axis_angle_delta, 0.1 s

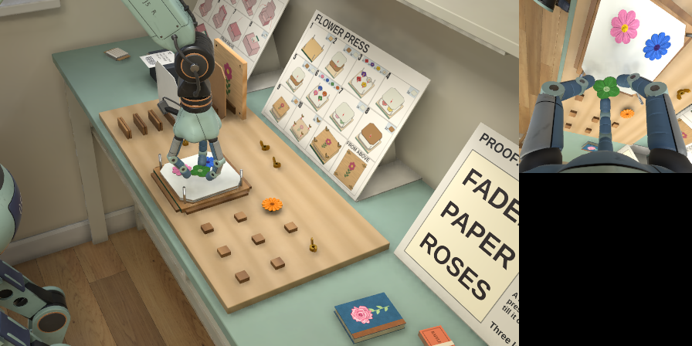R 433 -107 895, 1 0 -100, 100 5 1, 38, tips 0 -26 146, 24 14 147, -24 13 147. Base. Camera 161 -1090 1632, 31 75 -59, 93 -36 3

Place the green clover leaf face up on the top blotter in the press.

position: -0.8 1.7 -0.9; rotation: 0.31 0.33 -0.89 1.2; gripper: 2.3; thumb: 0.0 0.2 -0.1; index: -0.3 -0.2 -0.1; middle: 0.4 -0.2 -0.1
base: 0.0 0.0 0.0
